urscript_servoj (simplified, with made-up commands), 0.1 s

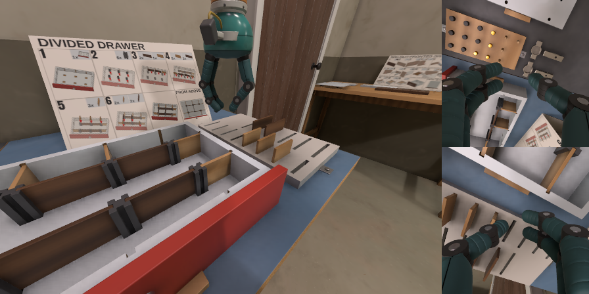R joints 106 69 -94 106 102 -74 17, 461 -218 110, 2 1 -100, 78 63 2, 16, tips 0 -17 145, 12 16 147, -12 16 147. L joints 107 97 -81 110 -69 95 61, 393 366 235, 0 -1 -100, 91 41 0, 31, tips 0 25 145, 12 -23 147, -12 -23 147. Torso joints 473. Base. Head -30 30. Camera 186 -45 189, 75 -44 -50, -50 -86 0
right: servoj([1.8513, 1.2111, -1.6439, 1.8572, 1.7847, -1.2965, 0.3036])
right: rq_move(223)
right: set_thumb([0.000, -0.017, 0.145])
right: set_index([0.012, 0.016, 0.147])
right: set_middle([-0.012, 0.016, 0.147])
left: servoj([1.8716, 1.6935, -1.4053, 1.9272, -1.2020, 1.6497, 1.0680])
left: rq_move(193)
left: set_thumb([0.000, 0.025, 0.145])
left: set_index([0.012, -0.023, 0.147])
left: set_middle([-0.012, -0.023, 0.147])
set_torso([0.473])
set_base([0.000, 0.000, 0.0000])
set_head([-0.5282, 0.5235])

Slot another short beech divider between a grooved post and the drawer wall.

right: servoj([1.8327, 1.2972, -1.6802, 1.8738, 1.7800, -1.2785, 0.3888])
right: rq_move(222)
left: servoj([1.8710, 1.6922, -1.4061, 1.9262, -1.2027, 1.6496, 1.0677])
left: rq_move(192)
left: set_index([0.012, -0.024, 0.147])
left: set_middle([-0.012, -0.024, 0.147])
set_base([0.000, 0.000, -0.0001])
set_head([-0.5265, 0.5235])
